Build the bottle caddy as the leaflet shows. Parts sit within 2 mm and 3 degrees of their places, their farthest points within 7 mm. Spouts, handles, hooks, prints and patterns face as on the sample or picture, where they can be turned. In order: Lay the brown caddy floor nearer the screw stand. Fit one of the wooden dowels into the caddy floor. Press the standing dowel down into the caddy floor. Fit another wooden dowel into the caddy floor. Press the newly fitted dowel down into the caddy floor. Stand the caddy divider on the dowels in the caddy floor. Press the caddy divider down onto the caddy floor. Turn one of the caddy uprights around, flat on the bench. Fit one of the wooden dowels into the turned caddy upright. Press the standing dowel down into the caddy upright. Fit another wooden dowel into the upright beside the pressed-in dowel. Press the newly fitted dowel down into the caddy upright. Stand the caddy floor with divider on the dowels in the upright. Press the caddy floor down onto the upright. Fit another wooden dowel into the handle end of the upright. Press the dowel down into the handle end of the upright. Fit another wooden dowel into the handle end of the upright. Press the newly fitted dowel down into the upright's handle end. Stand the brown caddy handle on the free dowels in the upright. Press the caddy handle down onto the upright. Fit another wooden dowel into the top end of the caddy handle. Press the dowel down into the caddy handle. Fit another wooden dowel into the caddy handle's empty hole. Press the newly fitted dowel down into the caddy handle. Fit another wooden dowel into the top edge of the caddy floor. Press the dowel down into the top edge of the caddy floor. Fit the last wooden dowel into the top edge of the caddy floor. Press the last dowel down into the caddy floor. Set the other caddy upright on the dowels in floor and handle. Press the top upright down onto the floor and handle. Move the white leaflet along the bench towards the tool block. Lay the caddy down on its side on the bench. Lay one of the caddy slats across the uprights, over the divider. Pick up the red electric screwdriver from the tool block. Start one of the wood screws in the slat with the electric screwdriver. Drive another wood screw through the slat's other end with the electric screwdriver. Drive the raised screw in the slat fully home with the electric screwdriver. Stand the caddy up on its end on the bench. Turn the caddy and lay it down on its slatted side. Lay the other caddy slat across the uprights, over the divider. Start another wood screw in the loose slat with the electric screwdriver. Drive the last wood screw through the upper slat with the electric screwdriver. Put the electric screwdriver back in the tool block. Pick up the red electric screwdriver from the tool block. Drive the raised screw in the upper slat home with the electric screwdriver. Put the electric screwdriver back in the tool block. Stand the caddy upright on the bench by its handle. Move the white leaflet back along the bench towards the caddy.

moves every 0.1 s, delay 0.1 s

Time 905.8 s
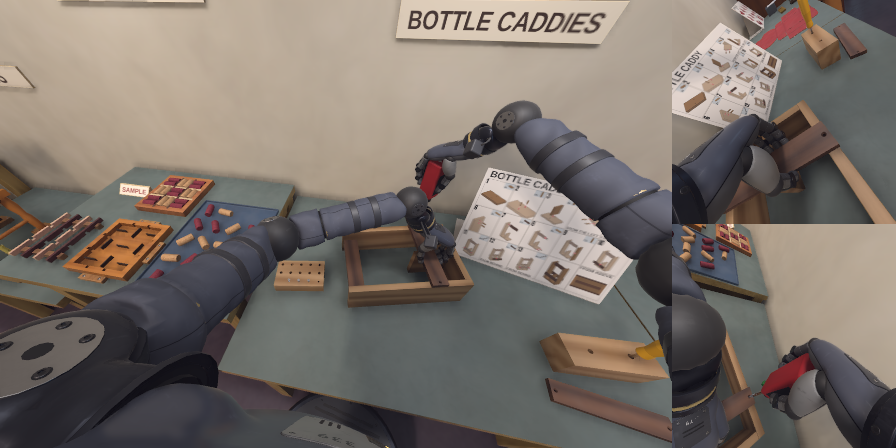C547 R566591378499600501435499576036t515521624i521573625m504571625r487570621l473568609e606554287 L570633345498600492400498495040t515481624i521426626m504426626r487426622l472431609e471590329 E520547

R501505501
R501503501
R501499501
R501495501
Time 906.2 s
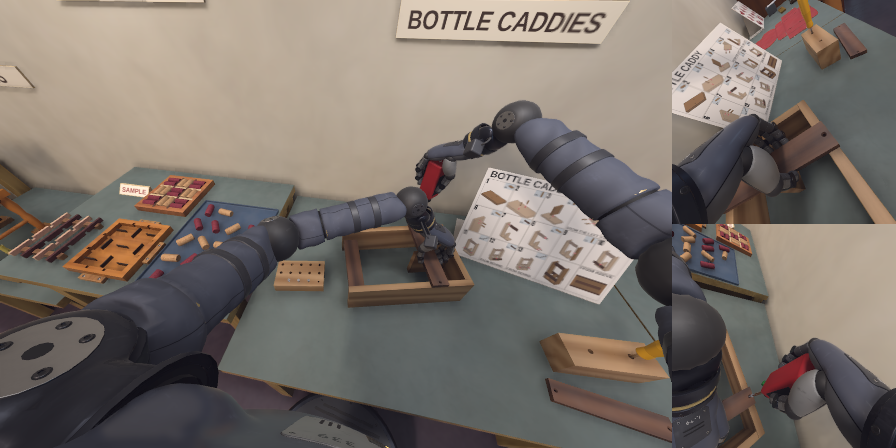C547 R566591378500600500435500576036t515521624i521573625m504571625r487570621l473568609e606554286 L570633345498600492400498495040t515481624i521426626m504426626r487426622l472431609e471590329 E520547

R500490501
R500487500
R499488499
R500492499
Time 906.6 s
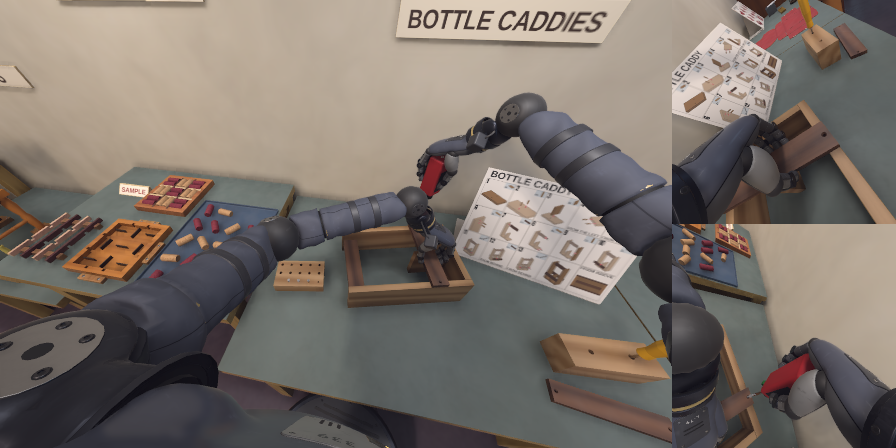C547 R566587378499600500435499576036t516521624i521573625m504571625r487569621l473568609e606553286 L570633345498600492400498495040t515481624i521426626m504426626r487426622l472431609e471589328 E520547

R500496500
hold
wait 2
Lt500490498i500505499m500504499r500501500
Lt500501500i500501500m500501500r500501500
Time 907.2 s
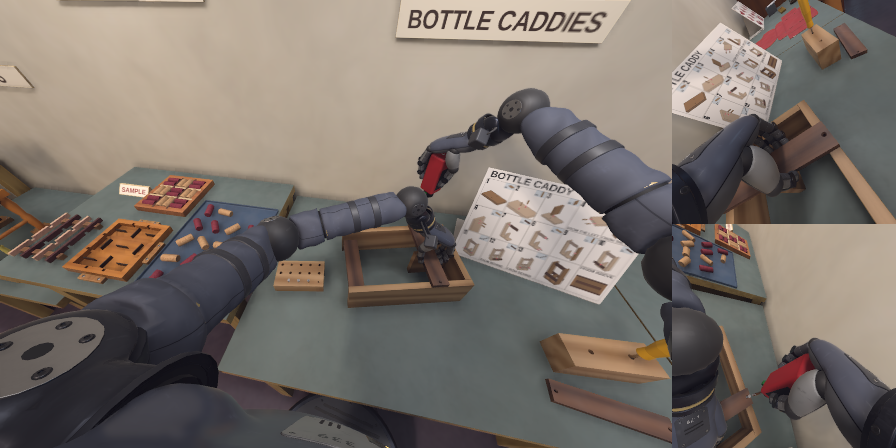C547 R566587378499600500435499576036t516521624i521573625m504571625r487569621l473568609e606552286 L570633345498600492400498495040t515481624i521426626m504426626r487426622l472431609e471590328 E520547

Lt500501500i500498500m500498500r500498500l500498500
Lt500502500i500497500m500497500r500497500l500497500
Lt500502500i500496500m500496500r500495500l500495500
Lt500507500i500492500m500492500r500492500l500488500
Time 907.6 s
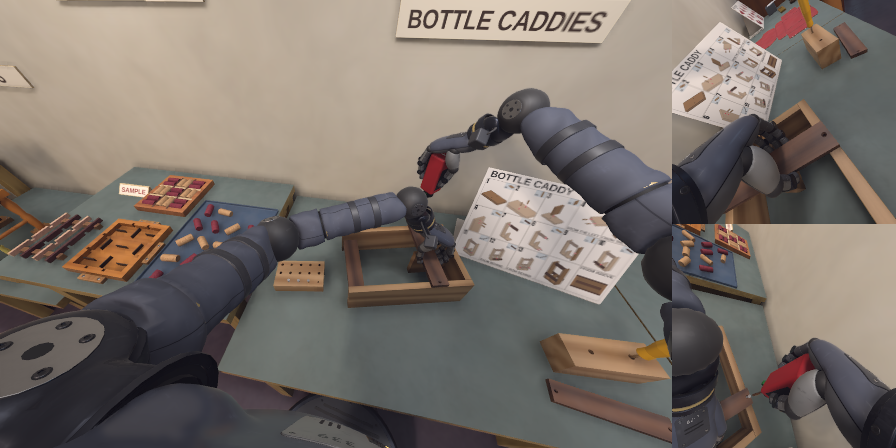C547 R566587378499600500435499576036t516521624i521573625m504571625r487569621l473568609e606552286 L570633345498600492400497495046t515484624i521423626m504423626r487424622l472428609e471590328 E520547

Lr500491500l501488500
Lt500504500r500491500l501492500
Lr500493500l500496500
Ll499497500
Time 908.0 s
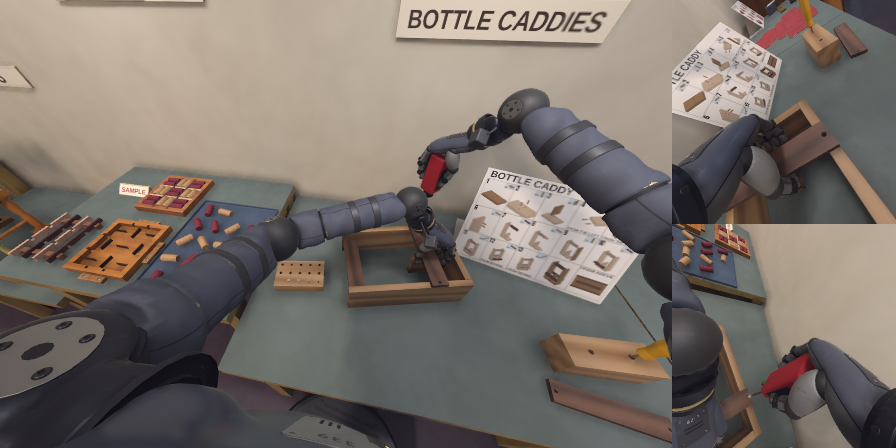C547 R566587378499600500435499576036t516521624i521573625m504571625r487569621l473568609e606552286 L570633345498600492400497495058t515490624i521416626m504417626r487414622l473416609e471590328 E520547

hold
Ll500499500
Lr500501500
hold
Lr500502500
L500499499r500502500
L500496500r500503500
L499490501
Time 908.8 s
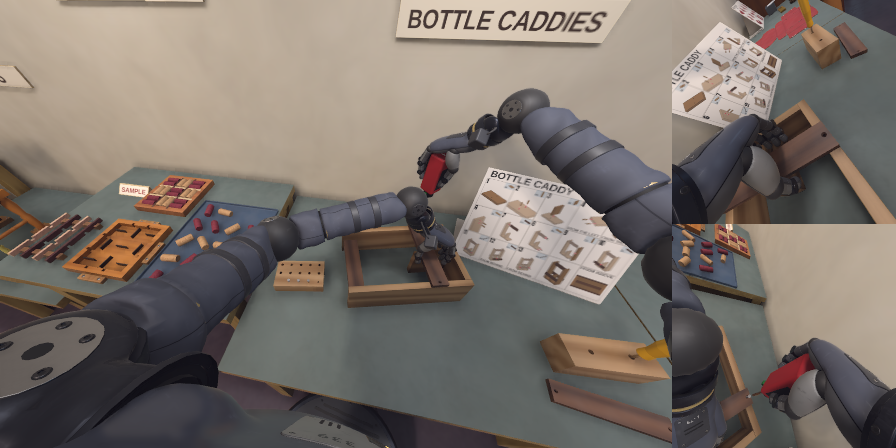C547 R566587378499600500435499576036t516521624i521573625m504571625r487569621l473568609e606552286 L570633345498600492400497495058t515490624i521416626m504417626r487415622l472414609e471589328 E520547

L497482501500499500500e496490507
Re501498499 L490477502500497500500
L480474504501495500500
L468475505501493500500
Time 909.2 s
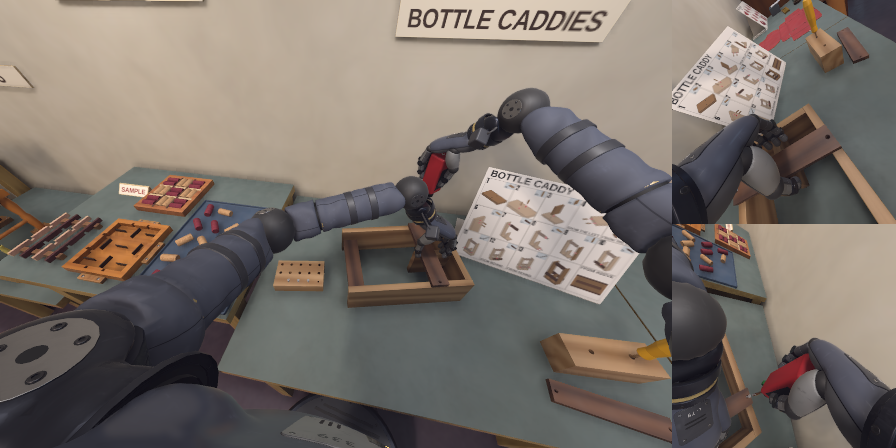C547 R566587378499600500435499576036t516521624i521573625m504571625r487569621l473568609e605552286 L566624346498600493400497491058t515490624i521416626m504417626r487416622l472414609e466585332 E520547

L458478506501492500500
L451482507501492500500
L448485507500493501500
R497498498 L448485507500493501500
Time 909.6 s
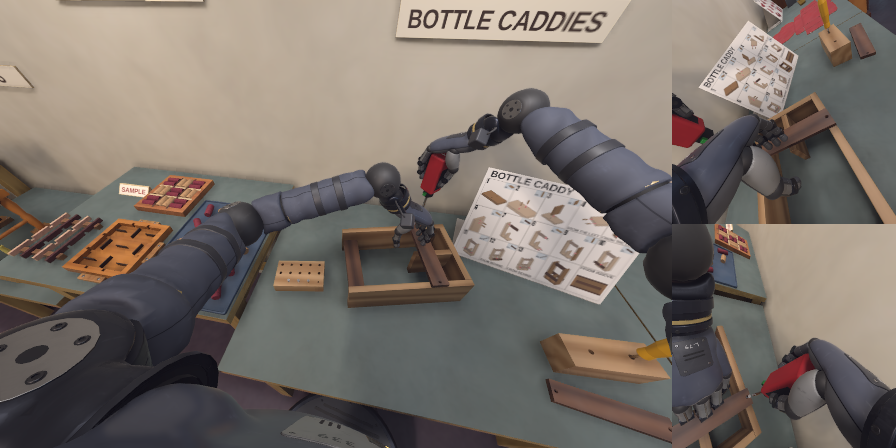C547 R566587378499600500435499576036t516521624i521573625m504571625r487569621l473568609e606552286 L547616349499600494402498480058t515490624i521416626m504417626r487416622l472414609e447584334 E520547

R493499496500499500500 L448485507500493500500
R484501492500498500500 L448484507500492500500
R473503488499497501500 L448483507501492501500
R464504484499495501500e500500500 L448483507501492501500
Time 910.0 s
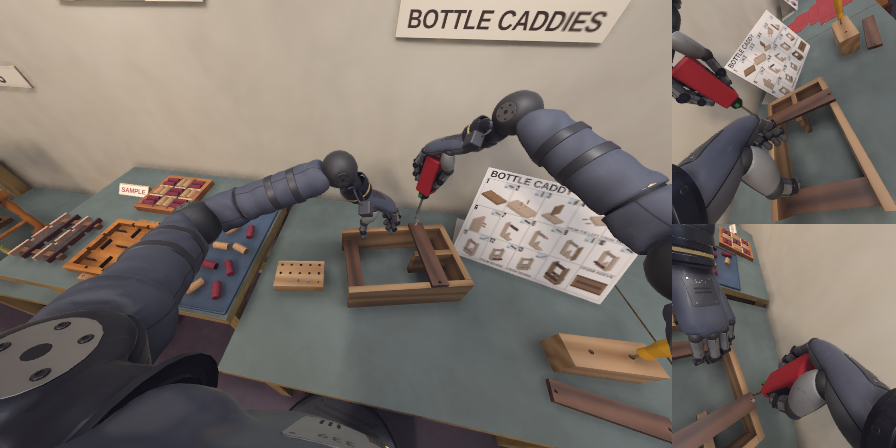C547 R560588375499600500433499574036t516521624i521573625m504571625r487569621l473568609e606553286 L524609353500600496405498468058t515490624i521416626m504417626r487416622l472414609e426581331 E520547

R457505481499494501500 L448483507500492500500e454484487
R454506479499494500500 L449482507500492500500
R452507477499494500500 L449481507501492500500
R453508477500493501500 L448481507501492501500
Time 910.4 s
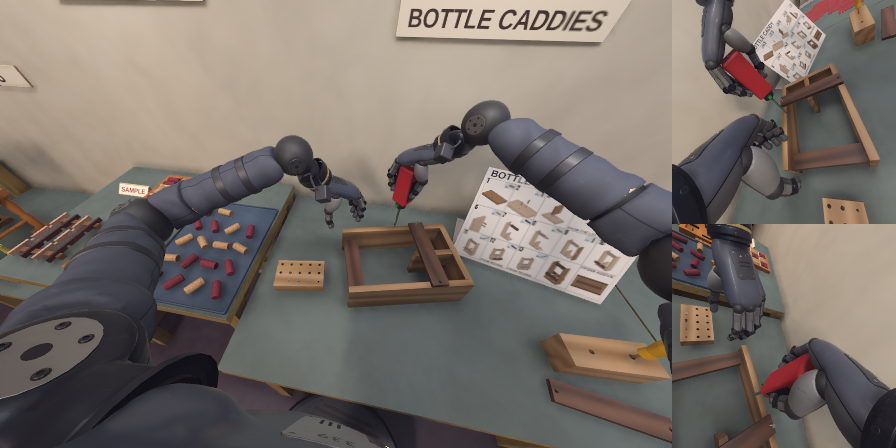C547 R541590366498600498427500568036t516521624i521573625m504571625r487569621l473568609e604553287 L502601356500600497410499457058t515490624i521416626m504417626r487416622l472414609e407574324 E520547

R454508477500492501500 L448481508501492501500
R454508477500492500500 L449481508501492500500
R454508477500493500500 L449481507501491500500
R454509477500493500500e483501510 L449481507500491500500
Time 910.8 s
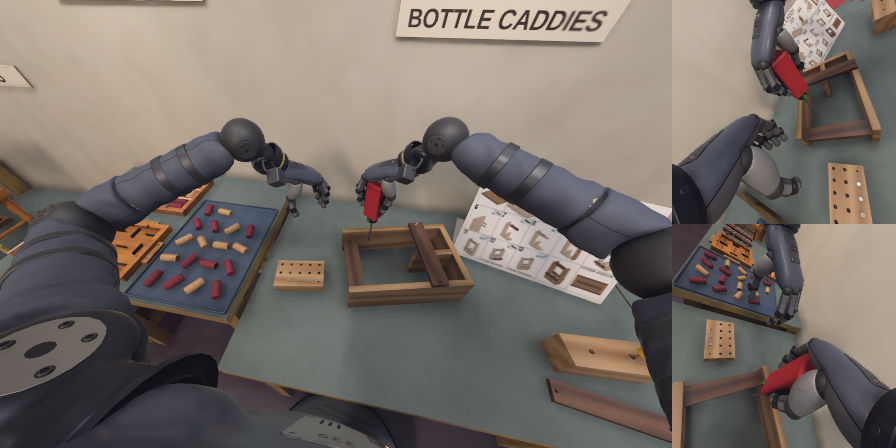C547 R521594357498600498420500559036t516521624i521573625m504571625r487569621l473568609e599555290 L480593359501600498416500446058t515490624i521416626m504417626r487416622l472414609e391566312 E520547

R454509477500494500500e482500510 L449481507500492500500
R455509476501495501500e483501509 L451483507501492500500
R456509476501496500500 L457485506501493501500
R456508476500496500500 L467487505501494501500
